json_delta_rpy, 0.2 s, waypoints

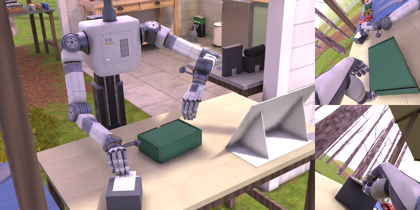R 780 -242 81, 85 -17 -49, 48 -10 87, 0, tips 15 40 124, 21 54 126, 4 53 125, -13 51 122, -27 50 109. L 597 151 154, 0 0 -100, -51 86 0, 55, tips 15 -12 125, 21 -82 125, 4 -82 125, -12 -83 122, -27 -85 109. Base. Camera 1935 -630 880, -83 39 -40, 44 90 -5

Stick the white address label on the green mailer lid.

{"right": {"position": {"x": 1.5, "y": -1.3, "z": 8.9}, "rotation": {"roll": 0.1, "pitch": 0.2, "yaw": 0.0}, "thumb": {"thumb_x": 0.7, "thumb_y": 9.8, "thumb_z": -3.6}, "index": {"index_x": -0.6, "index_y": -6.5, "index_z": -2.3}, "middle": {"middle_x": 0.2, "middle_y": -3.4, "middle_z": -1.8}, "ring": {"ring_x": -0.2, "ring_y": -2.7, "ring_z": -0.7}, "little": {"little_x": 0.0, "little_y": -0.1, "little_z": 0.0}}, "left": {"position": {"x": 0.3, "y": 0.0, "z": -0.1}, "thumb": {"thumb_x": -0.3, "thumb_y": -0.3, "thumb_z": 0.0}, "index": {"index_x": 0.0, "index_y": -0.1, "index_z": 0.0}, "middle": {"middle_x": -0.1, "middle_y": 0.2, "middle_z": 0.0}, "ring": {"ring_x": 0.0, "ring_y": -0.1, "ring_z": 0.0}, "little": {"little_x": 0.2, "little_y": 0.1, "little_z": 0.0}}, "base": {"forward": 0.0, "left": -0.1, "turn_left": 0.0}}
